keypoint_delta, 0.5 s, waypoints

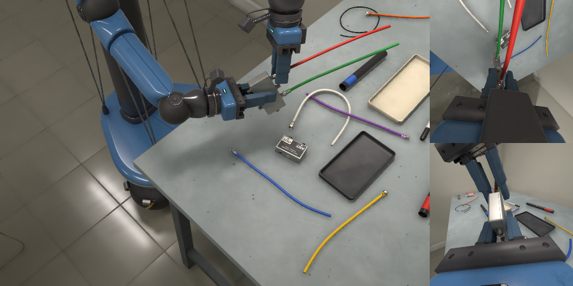R 116 760 659, 96 7 26, 27 -12 -96, 24. L 139 714 670, 0 95 -32, 16 -32 -93, 21. Base. Camera 932, -1 83 56, 100 1 0

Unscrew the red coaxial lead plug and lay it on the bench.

R499499501507497478495503523 L506555567468363386505407344 B500500500
